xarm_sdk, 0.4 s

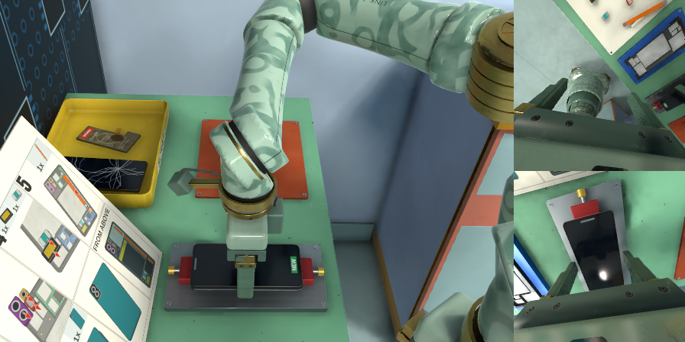R 385 -361 39, -1 -1 -100, -58 -82 1, 83. L 410 -36 180, 0 0 -100, 0 -100 0, 110. Base. Camera 648 -7 612, -45 -58 -67, -81 58 4
right.set_servo_cartesian([385.4, -361.4, 38.7, 179.4, 0.2, -35.2])
right.set_gripper_position(642)
left.set_servo_cartesian([410.2, -36.3, 179.5, -180.0, 0.1, 0.1])
left.set_gripper_position(850)
base.move(0.0, 0.0, 0.0)

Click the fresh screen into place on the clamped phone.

right.set_servo_cartesian([385.4, -361.9, 54.9, 179.4, 0.2, -35.2])
left.set_servo_cartesian([410.3, -36.4, 179.4, -180.0, 0.0, 0.1])
